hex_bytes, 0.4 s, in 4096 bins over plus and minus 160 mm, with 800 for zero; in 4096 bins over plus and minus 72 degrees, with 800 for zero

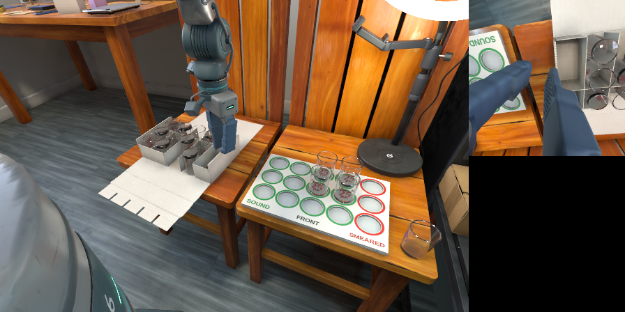R -59 363 513, 0 100 -1, -59 1 81, 23. Base. Camera 901, -4 62 78, 100 7 0

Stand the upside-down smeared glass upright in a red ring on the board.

A6AC0085D80A7FA464629800800800
